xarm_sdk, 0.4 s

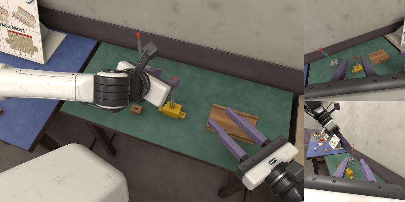R 454 -195 256, 63 75 -18, 76 -64 0, 45. L 531 -30 263, 67 -22 -70, -31 -95 0, 50. Camera 174 -123 797, 45 18 -87, 31 -95 -4
right.set_servo_cartesian([454.0, -194.8, 255.7, 178.8, -79.8, 51.1])
right.set_gripper_position(302)
left.set_servo_cartesian([531.2, -30.5, 262.9, -180.0, -45.2, -18.0])
left.set_gripper_position(333)

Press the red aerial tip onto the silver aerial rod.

right.set_servo_cartesian([453.9, -194.7, 255.7, 178.7, -79.8, 51.2])
left.set_servo_cartesian([513.5, 2.8, 276.0, -179.9, -45.0, -18.0])
